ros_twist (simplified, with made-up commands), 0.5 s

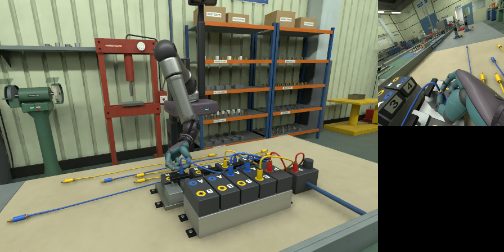R 600 -235 890, 84 -1 -54, 3 -100 5, 1, tips 19 37 107, 18 60 108, 6 46 63, -10 43 56, -22 42 51. Base. Camera 1193 -436 1212, -90 35 -25, 37 93 -3

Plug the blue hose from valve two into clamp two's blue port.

twist: {linear: {x: 0.002, y: -0.004, z: 0.019}, angular: {x: -0.04, y: 0.07, z: -0.02}}
gripper: {position: 0.008}
thumb: {thumb_x: -0.001, thumb_y: -0.037, thumb_z: 0.016}
index: {index_x: -0.006, index_y: 0.038, index_z: 0.018}
middle: {middle_x: 0.000, middle_y: -0.001, middle_z: 0.003}
ring: {ring_x: 0.000, ring_y: -0.001, ring_z: 0.002}
little: {little_x: 0.000, little_y: 0.000, little_z: 0.000}
cmd_vel: {linear: {x: 0.000, y: 0.000}, angular: {z: 0.000}}
